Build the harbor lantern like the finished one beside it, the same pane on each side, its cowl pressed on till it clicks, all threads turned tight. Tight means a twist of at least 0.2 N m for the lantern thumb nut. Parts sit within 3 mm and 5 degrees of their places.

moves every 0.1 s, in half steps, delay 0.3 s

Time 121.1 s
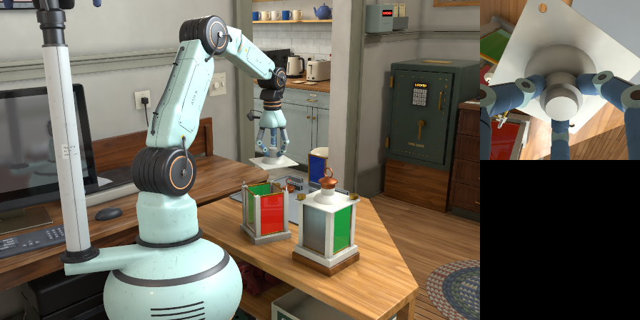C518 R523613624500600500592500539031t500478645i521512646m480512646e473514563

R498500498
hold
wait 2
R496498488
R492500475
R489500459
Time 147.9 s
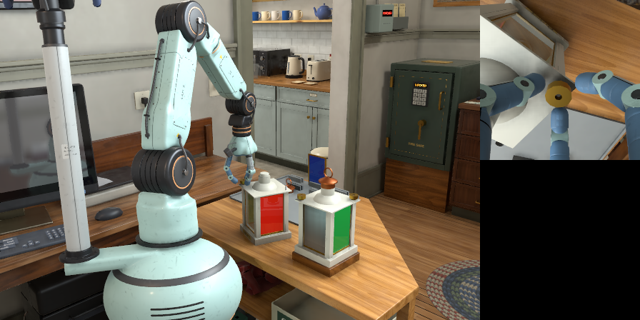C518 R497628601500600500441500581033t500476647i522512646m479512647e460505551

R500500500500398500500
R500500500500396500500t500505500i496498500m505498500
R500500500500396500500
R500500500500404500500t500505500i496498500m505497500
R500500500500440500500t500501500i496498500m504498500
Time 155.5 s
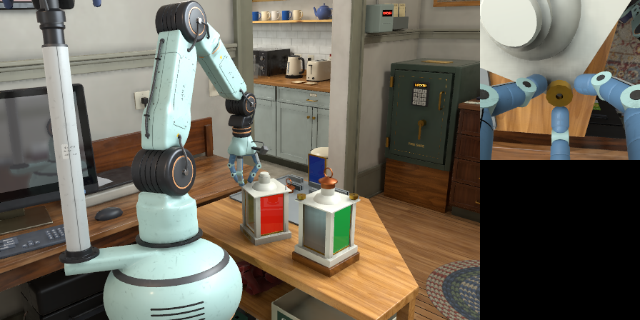C518 R497629601500600500412500452027t500480646i519511646m482511646e460505551

Rt500504498i496498498m503498498
Rt500507496i492495496m507496496
Rt500508496
R500500500500508500500t500508497i491495496m508495497
R500498500500544500500t500509496i490494495m509495496
R498498500500582500500m509494495
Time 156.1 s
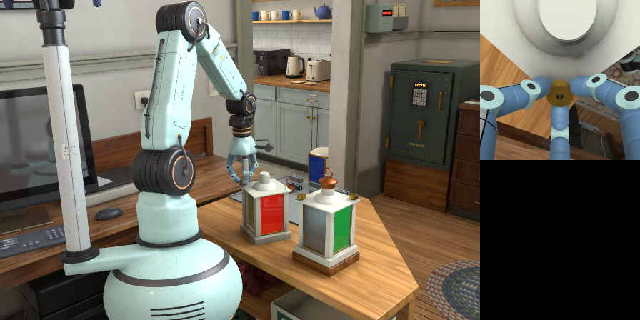C518 R497629601500600500423500437020t500482646i516510646m485509645e460505551

R500500500500600500500t500510496
R500500500500606500500t500511495i488494494m510492494
R500498498500606500500t500512494i486493492m511491493
R500498498500604500500t500514493i484491491m513490492
R500500500500604500500
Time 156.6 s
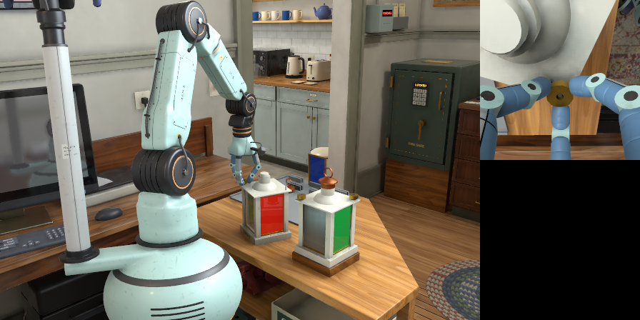C518 R497629601500600500400500501019t500483646i516509646m486509645e460505551

R498498500500604500500t500513494i485491492
R498498500500604500500
R500500500500606500500
R500498498500602500500
R500498498502602500500
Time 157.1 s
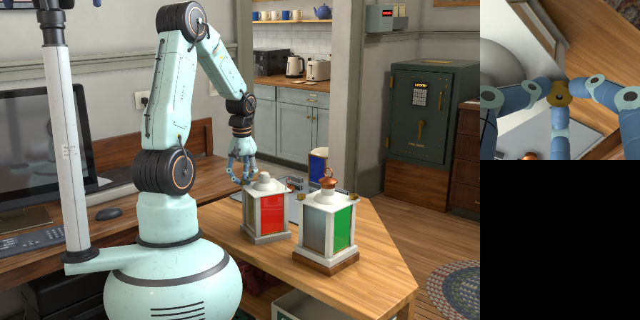C518 R497629601500600500437500578018t500483646i515509645m485509645e460505551

R500500498502606500500
R498498500500606500500
R498498500500606500500
R500500500500604500500
R498500500500604500500
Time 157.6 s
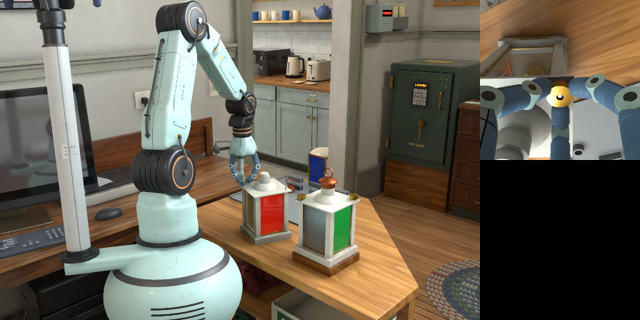C518 R497629601500600500529500596018t500483646i515509645m486509645e460505551

R498498500500604500500
R500498498502604500500i486491492m513489492
R500500498502604500500
R498500500500604500500
R498498500500604500500
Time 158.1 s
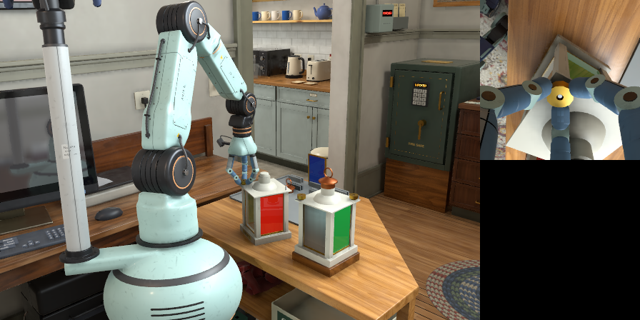C518 R497629601500600500598500520019t500483646i515509645m485509645e460505551

R498498500500606500500
R498500500500606500500
R498500500500604500500
R498498500500604500500
R498498500500606500500
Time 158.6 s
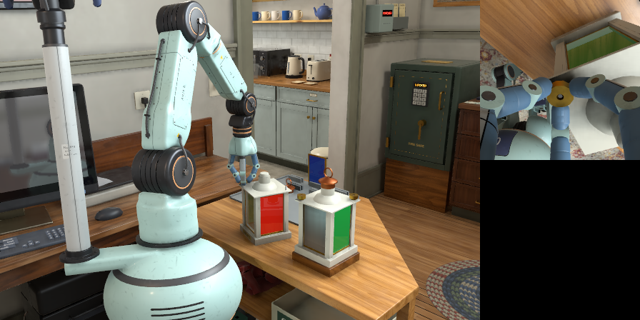C518 R497629601500600500578500438019t500483646i515510646m485509645e460505551

R500500500500604500500t500510496i489493494m510491494
R500500500500606498500t500503498i496497498m503497498
R498498500500598498500t500499500i501501500m499501500
R498500500500562500500t500497500i503502500m497502500
R500500500500514500500t500496500i503503500m496502500
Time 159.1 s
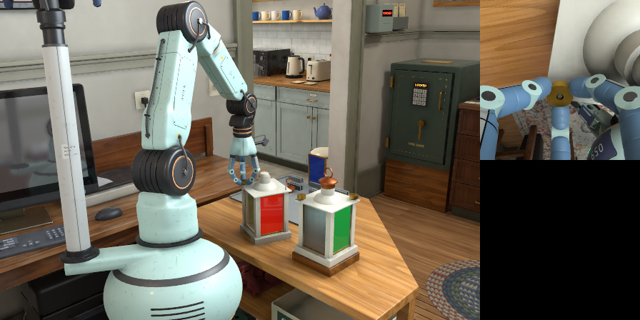C518 R497629601499600500493500400019t500483646i515509646m486509645e461506551

R500500500500460500500
R500500500500418500500t500497500i502501500
R500500500500398500500t500498500m498501501
R500500500500396500500t500498500i502500500m498501501
R500500500500396500500i502500501m498501501
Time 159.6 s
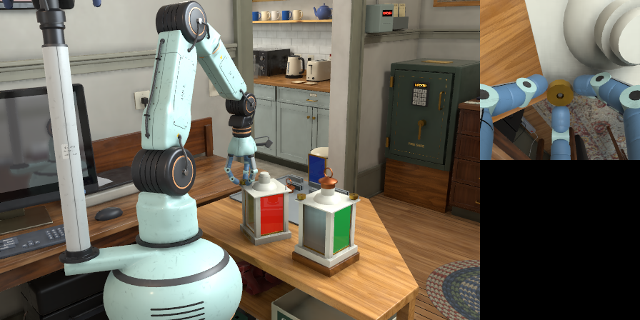C518 R497629601500600500478500403028t500478646i519512646m482511645e460505551

R500500500500396500500m498500501
R500500500500396500500
R500500500500398500500m499500500
R500500500500396500500
R500500500498396500500
